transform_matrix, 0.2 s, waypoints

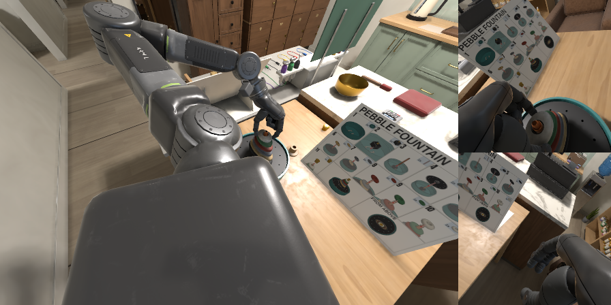R 349 -299 303, -4 13 -99, 94 33 0, 30, tips 15 24 124, 24 69 125, 6 70 125, -10 40 66, -22 40 60. L 224 368 198, -14 -22 -97, -88 48 1, 30, tips 14 -13 124, 14 -72 126, 6 -45 63, -11 -42 56, -22 -41 51. Base. Head 75 56. Camera 7 68 606, 15 53 -83, 96 -26 0
right matrix: -0.331 0.943 -0.044 0.349 0.933 0.334 0.134 -0.299 0.141 0.003 -0.990 0.303; gripper: 0.030; thumb: 0.015 0.024 0.124; index: 0.024 0.069 0.125; middle: 0.006 0.070 0.125; ring: -0.010 0.040 0.066; little: -0.022 0.040 0.060
left matrix: -0.458 -0.879 -0.136 0.224 -0.850 0.477 -0.224 0.368 0.262 0.013 -0.965 0.198; gripper: 0.030; thumb: 0.014 -0.013 0.124; index: 0.014 -0.072 0.126; middle: 0.006 -0.045 0.063; ring: -0.011 -0.042 0.056; little: -0.022 -0.041 0.051
base: 0.000 0.000 0.000
head: 1.305 0.983

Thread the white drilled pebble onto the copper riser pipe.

right matrix: -0.331 0.943 -0.045 0.348 0.933 0.334 0.134 -0.299 0.141 0.002 -0.990 0.304; thumb: 0.015 0.023 0.124; ring: -0.010 0.040 0.065; little: -0.022 0.040 0.059
left matrix: -0.457 -0.879 -0.136 0.225 -0.850 0.477 -0.224 0.371 0.262 0.014 -0.965 0.211; gripper: 0.033; thumb: 0.014 -0.011 0.124; index: 0.014 -0.074 0.126; little: -0.021 -0.041 0.052
